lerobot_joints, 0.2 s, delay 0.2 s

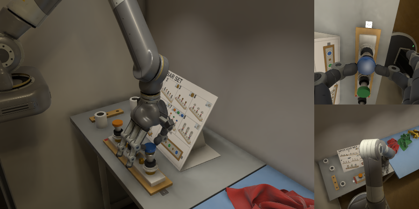R joints 2 42 -42 121 39 46 81, 414 -255 139, -1 7 -100, -99 -11 0, 34, tips 0 -30 158, 30 95 176, 0 27 160, -30 96 176. Torso joints 868. Camera 76 -922 664, 43 78 -45, 87 -49 -2
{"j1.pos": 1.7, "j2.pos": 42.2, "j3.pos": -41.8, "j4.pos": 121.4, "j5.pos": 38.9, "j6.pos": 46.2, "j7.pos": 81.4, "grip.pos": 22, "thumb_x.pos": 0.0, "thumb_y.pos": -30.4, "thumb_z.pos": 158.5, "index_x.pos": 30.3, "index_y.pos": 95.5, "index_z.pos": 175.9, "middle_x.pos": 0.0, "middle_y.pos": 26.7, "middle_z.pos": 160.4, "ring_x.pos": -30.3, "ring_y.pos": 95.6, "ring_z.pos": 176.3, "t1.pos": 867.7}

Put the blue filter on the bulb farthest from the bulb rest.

{"j1.pos": 0.2, "j2.pos": 41.9, "j3.pos": -41.9, "j4.pos": 123.3, "j5.pos": 42.0, "j6.pos": 41.5, "j7.pos": 81.9, "grip.pos": 12, "thumb_x.pos": 0.0, "thumb_y.pos": -24.7, "thumb_z.pos": 156.1, "index_x.pos": 30.3, "index_y.pos": 95.5, "index_z.pos": 175.9, "middle_x.pos": 0.0, "middle_y.pos": 18.7, "middle_z.pos": 157.1, "ring_x.pos": -30.3, "ring_y.pos": 95.4, "ring_z.pos": 176.4, "t1.pos": 867.7}
